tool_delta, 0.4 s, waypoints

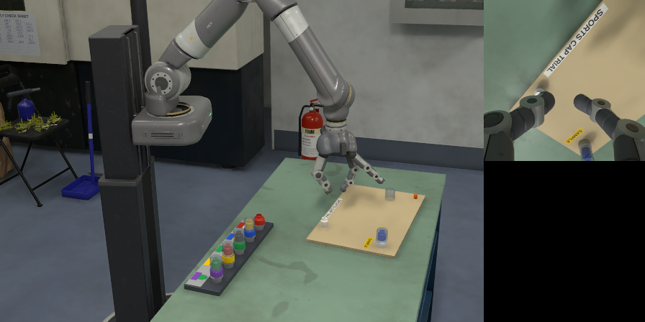R 251 778 1738, 2 100 0, 98 -2 22, 23, tips 0 -24 176, 30 125 157, 0 22 178, -30 125 157. Base. Camera 1718, -1 37 93, 100 3 0

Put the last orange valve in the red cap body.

R532647503500500500501t500500500i500500500m500500500r500500500 B500500500
